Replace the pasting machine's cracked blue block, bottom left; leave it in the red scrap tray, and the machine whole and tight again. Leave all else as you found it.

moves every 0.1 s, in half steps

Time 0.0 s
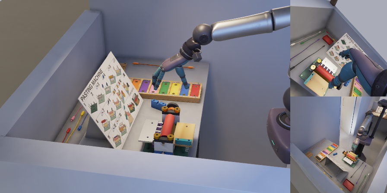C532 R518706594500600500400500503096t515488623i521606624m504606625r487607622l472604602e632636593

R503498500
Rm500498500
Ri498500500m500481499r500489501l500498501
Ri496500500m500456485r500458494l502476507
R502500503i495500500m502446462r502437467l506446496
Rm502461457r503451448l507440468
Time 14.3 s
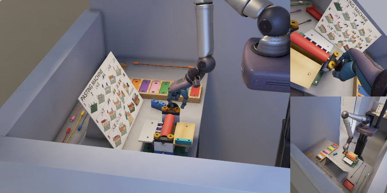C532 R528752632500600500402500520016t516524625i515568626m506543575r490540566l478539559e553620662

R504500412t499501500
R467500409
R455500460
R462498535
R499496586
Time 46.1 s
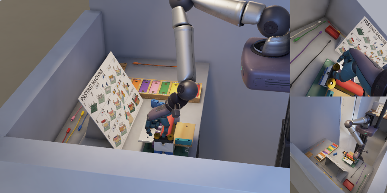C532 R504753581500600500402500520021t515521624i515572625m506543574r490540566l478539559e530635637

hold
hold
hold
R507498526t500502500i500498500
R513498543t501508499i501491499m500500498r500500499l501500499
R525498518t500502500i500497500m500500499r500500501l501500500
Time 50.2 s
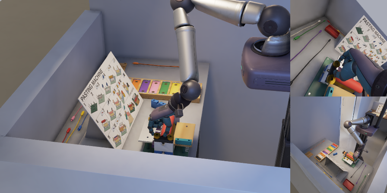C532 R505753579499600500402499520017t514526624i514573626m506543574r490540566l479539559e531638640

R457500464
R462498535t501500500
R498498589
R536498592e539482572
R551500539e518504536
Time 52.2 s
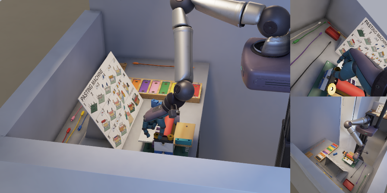C532 R500752580500600500402500520018t521523625i515568625m506543574r490540566l479539559e531638640

R536500558t494503499e525490544
R523498531t494506498e515496524
Rt499502499
hold
hold
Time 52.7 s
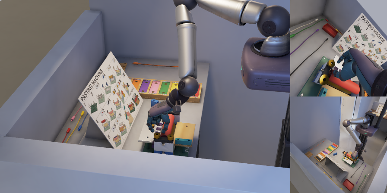C532 R505753587500600500402500520014t515526624i515568625m506543574r490540566l479539559e535637646

R517498471
R524498442
R502500416e465524441
R470500419e468520442
R457500468e487502475
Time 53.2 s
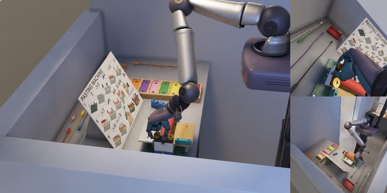C532 R503753575500600500402500520015t515526624i515569625m506543574r490540566l479539559e530641638

R461498538i500496500e514482527
R498498589i500499500e535476563
R536498592e541484571
R551498539t494503500e518502531
R542498467t495505500e489520483
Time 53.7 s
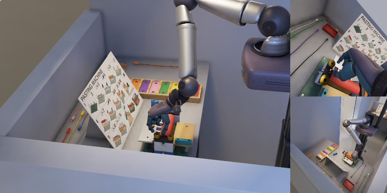C532 R506752586500600500402500520015t515525624i515568625m506543574r490540566l479539559e535638646

R505500414t499501500e465528441
R469500410e463522433
R456500462
R463498537
R498496589
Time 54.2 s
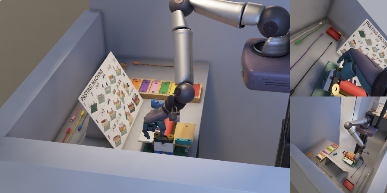C532 R501753577500600500402500520015t514526624i515568625m506543574r490540566l479539559e530640638

R536496592e542478573
R551498539e519502533
R542498467t495505499e490522485
R507500413t499502500e464528440
R469500410e463522432
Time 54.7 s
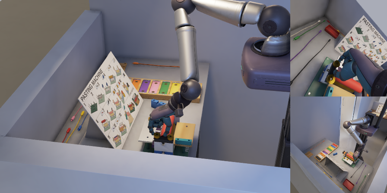C532 R505752579499600500402500520017t514526624i514573626m506543574r490540566l479539559e533640642

R456500462t501500500e484506470
R462498535e513482525
R498498589e536474565
R537498593e542482568
R551498539e519500533
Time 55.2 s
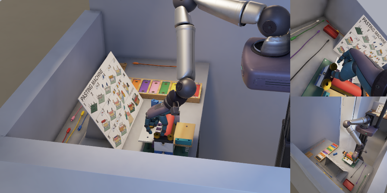C532 R504752586500600500402500520017t517523625i515568625m506543574r490540566l479539559e534639645

R542498467t495505499e489520483
R504498412e463528438
R468500408e462524430
R457500464e483504468
R463498537e513486520
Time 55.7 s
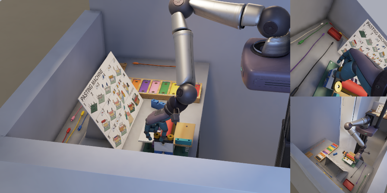C532 R502753575500600500402500520015t514526624i515569625m506543574r490540566l479539559e530642638

R498496589t501500500e536476560
R536498592e542482568
R551500539e519500533
R542498467t494506499e489520483
R505498414t499501500e464530440
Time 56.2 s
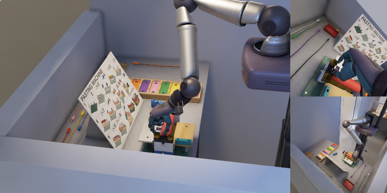C532 R507752583500600500402500520015t515526624i515570626m506543574r490540566l479539559e535640646

R469500410e462524430
R457500464e483504468
R463500537e512486519
R498496589e537476564
R536496592
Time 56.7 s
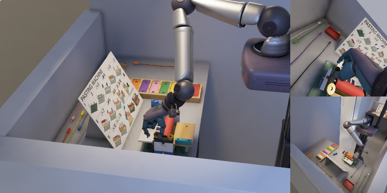C532 R500752580500600500402500520018t522522625i515568625m506543574r490540566l479539559e533641643

R551500539
R543498465t495505499
R507500413t499502500e464528442
R469500410e463524436
R456500467e485504476
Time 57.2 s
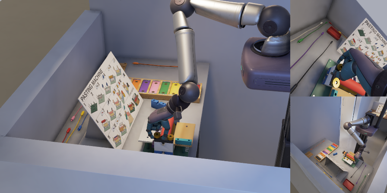C532 R503752575500600500402500520015t515526624i515569625m506543574r490540566l479539559e532643641

R463500537e512486519
R497498578e531480552
R531498574e535484559
R530496532e516496526
R514500484t498505499e493506490
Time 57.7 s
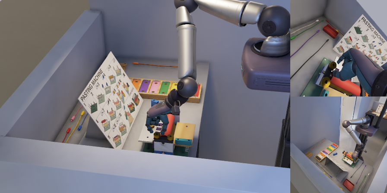C532 R504752585500600500402500520015t515525625i515568625m506543574r490540566l479539559e535640647

R502500465e485514476
Rt500500499e490506485
Rt500499500
hold
hold
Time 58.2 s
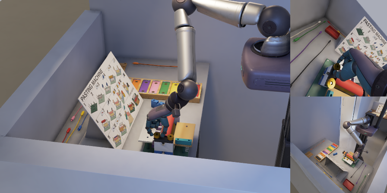C532 R504752581500600500402500520015t515525624i515568625m506543574r490540566l479539559e533642644

hold
Rt501505500i500496500
hold
Rt500505500i500496500
Rt500503499i500497499
Rt501510497i501490497m500500498r500500498l500500498
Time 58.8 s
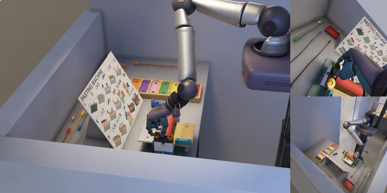C532 R504752581500600500402500520011t515528625i515566626m506543574r490540566l479539559e533642644

Rt502517495i503483495m500500497r500500497
R503486501t502519494i503481494m500500497r500500497l501500497
R501464502t502519494m500500497r500500497
R496458518m500500497r500500497l501501498
R486474548m500500497r500500497l500500498
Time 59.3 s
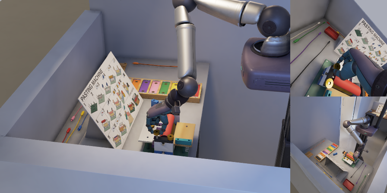C532 R503748581500600500402500520009t515530624i516564625m507544569r490540561l479540556e534638645

R477504573m500500497r500500497l500500498e532484544
R472534589e535508550
R473556588m500500497r500501498l500501498e530526545
R477566577500498500500e522536534
R484566556e514542522
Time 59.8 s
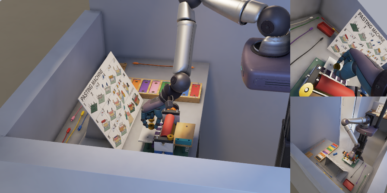C532 R498755598500600500402500520009t515530624i516564625m507544565r490541558l479540553e540639654

R491560534m500501498r499501498l500501498e506546512
R498544517
R501524506
Rr500502499
hold
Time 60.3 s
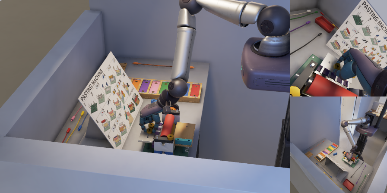C532 R496763602500600500402500519009t515530624i516564625m507545563r490542556l478541551e541645655

hold
Rt500510497i501490497
R503498501t500499500i500499500r500499500
R503496501t500498500i500502500
R503488501t500497500i500504500
R504456498t500494500i500507500m500499503r500499502l500499501
R507418492m500499506r500498506l500499503e505428502
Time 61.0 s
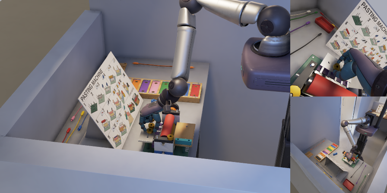C532 R496761602500600500402500519016t515525624i515569625m507544564r490542556l478541551e541643655

R523398475m500500506r500499505l501497504e506416499
R541400457m500500506l501499505e503430489
R556414438m500500505r500500502
R564424429m500500504r500500502l500500502
R568430422r500500502l500500502
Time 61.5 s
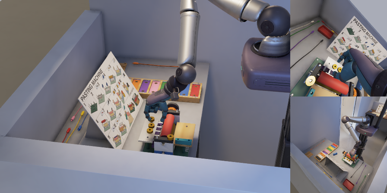C532 R504742593500600500402500519021t515521624i515572625m507543573r490540562l479539557e541629653

R570438421r500500502e476478463
R564472429r500500502l500500502
R556514442r500500502
R535560464r500500502
R518588482e472588472
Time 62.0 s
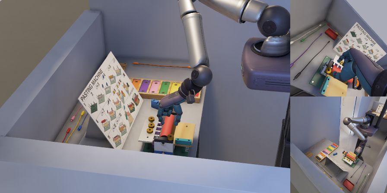C532 R516739579500600500402500519021t515521624i515572625m507544574r490540565l478539559e535632644

R506592495e482586482
R504578500
R504548500
R503524501
hold
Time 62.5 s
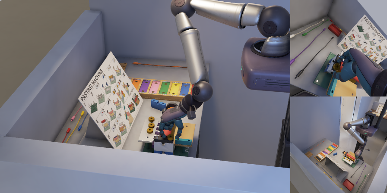C532 R517753578500600500402500519021t515521624i515572625m507544574r490540566l478539559e532645642

R501500502
hold
hold
R507498526t500502500i500498500
R513498543t501508499i501492499m500500499r500500498l501500499
R525498518t500503500i500497500m499500500r500499500l501500500
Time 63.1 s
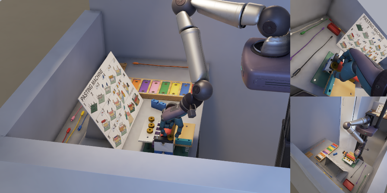C532 R518753582500600500402500519015t516526624i516568625m507544573r490540565l479539559e533644644

R528498472t501509498i501491498m500500499r500500498l500500499e491524482
R504498428t500501500i500499500m500500501r500500501l500500501
R470500419t500508499i501490498m500500499r500501499l500500499
R458500466t500512497i503479495m500500497r500500497l501500497
R462498535t501513496i503482495e516476530
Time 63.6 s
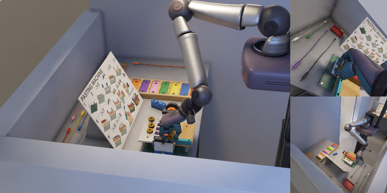C532 R515753573500600500402500519000t516538622i517555622m506544571r490540563l479539557e530647637

R497496587t499491502i498509502m500500502r500500502l500500502e538472570
R536498592t499486504i498515504r500500502
R555500541t491483504r500500502
R553504482t479481505r500500501
R514510435t475482504e468544442
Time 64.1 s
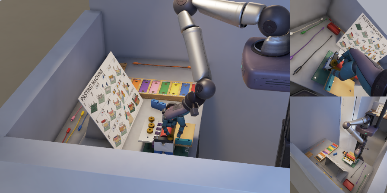C532 R520753581500600500402500520019t518522625i515570625m506544574r490540565l479539560e534644645

R469504413t490496500
R456502462t499504499i501495500
R461498534t502506499
R499498586e538470568
R536496592
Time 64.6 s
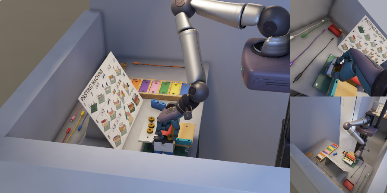C532 R515753580500600500402500519021t520519625i515568626m506544574r490540566l479539560e533645643

R551498539t494505500
R543498465t497506500
R506500411t500502500e463536436
R469500410e463526433
R457500464e488504477
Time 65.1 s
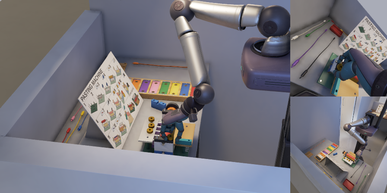C532 R517753573500600500402500519015t515526625i515569626m506544574r490540566l479539560e531648640

R463498537t500499500e516478532
R498496589e538470570
R536498592
R551500539
R543500466t495506499
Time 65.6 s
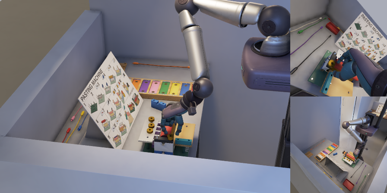C532 R518753584500600500402500519017t516524625i515568626m506544574r490540566l479539560e536645648

R505500414t499502500e463536436
R468500408e463528432
R454498463e488504477
R462498535
R498496589
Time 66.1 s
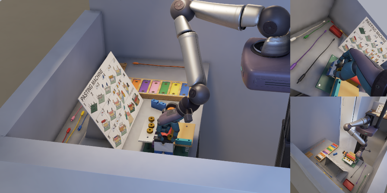C532 R513753576500600500402500519016t517524625i515568626m506544574r490540566l479539560e532648641

R537498593
R551498539t493503499e520506530
R542498467t495506498
R507500413t499501499
R469500410
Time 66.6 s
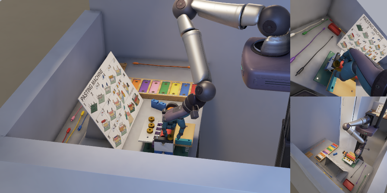C532 R519753577500600500402500519017t515526624i514573626m506544574r490540566l479539560e534648645

R456500462e486502478
R462498535e516478532
R498496589e541470571
R537496593e543476575
R551498539e519504528
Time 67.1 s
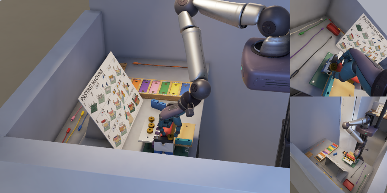C532 R517753584500600500402500519017t516523624i515568626m506544574r490540566l479539560e536646648

R542500467t495506500e486528478
R505500414t499502500e461536432
R469500410e460524431
R456500462t501499500e485502476
R462498535t501499500e516476530
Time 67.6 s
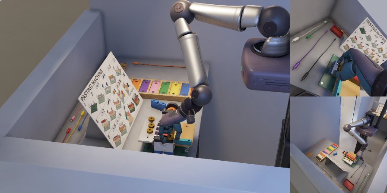C532 R515753573500600500402500519015t515526624i515568626m506544574r490540566l479539560e532650641

R498496589e540466569
R537496593e546474571
R551498539e519502528
R541500466t495506499e486530478
R504500412t499502500e463542436
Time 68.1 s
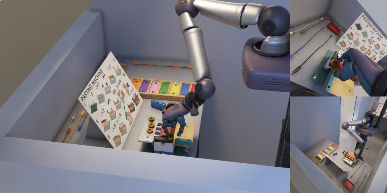C532 R520753580500600500402500519016t515526624i514570626m506544574r490540566l479539560e537648649

R469500410
R457500464
R462498535
R497496578e535470559
R530496581e541482562
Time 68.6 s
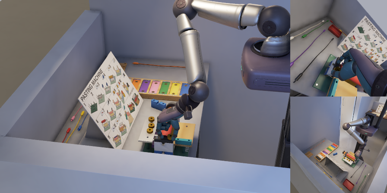C532 R514752579500600500402500519020t522521625i515568626m506544574r490540566l479539560e534648645

R536500558e529492543
R523500531t493506499
Rt498502500
Rt500500499
Rt501499500
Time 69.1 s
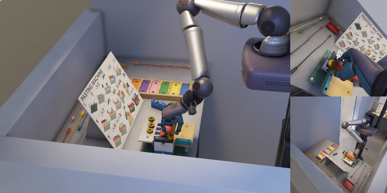C532 R518753585500600500402500519014t514526624i515568626m506544574r490540566l479539560e538647651

hold
R509498486
R522498459
R513498430
R484498412e462534434
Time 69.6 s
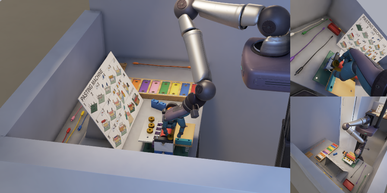C532 R519752578500600500402500520018t515525624i514573626m506544574r490540566l479539560e535649647

R462500439
R455500505i501494499
R478498567
R517496599i500500499e549468578
R546498568
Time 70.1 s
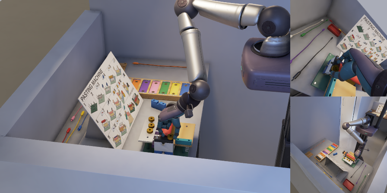C532 R516752582500600500402500519020t519521625i515567625m506544574r490540566l479539560e536648648

R551498503t493507499i500501500
R527500434t498503499
R485500402e455536426
R459500433e473518456
R456500502i501494499e503492505
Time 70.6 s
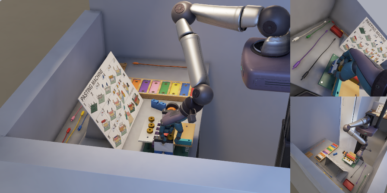C532 R515753572500600500402500519015t515526624i515569625m506544574r490540566l479539560e533652643

R478498567i500498500e530468554
R518496601e548464576
R546498568t497501500e536488553
R551498503t493506500e505518504
R527498434t498503500e472538454
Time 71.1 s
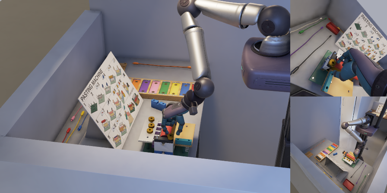C532 R520752582500600500402500519015t515525625i515568625m506544574r490540566l479539560e539649652

R485500402e455538426
R459500433
R455500501i501494499
R478498567e530466554
R518496601e550464580
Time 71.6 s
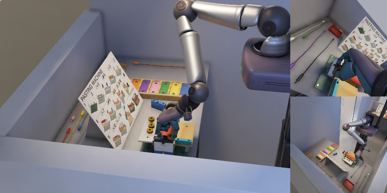C532 R514752577500600500402500519018t522523625i515568625m506544574r490540566l479539560e535651646

R546498568e537488555
R549498504t493506499e504516503
R527500434t498503499e470538450
R485500402t500500499e455540426
R459500433i501498500
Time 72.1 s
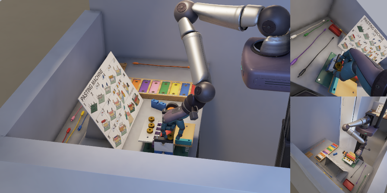C532 R518752576500600500402500519017t515526624i514573626m506544574r490540566l479539560e536653647

R456498502t500499500
R478496567e531468552
R520496600e551468577
R548498567t497502500
R551500503
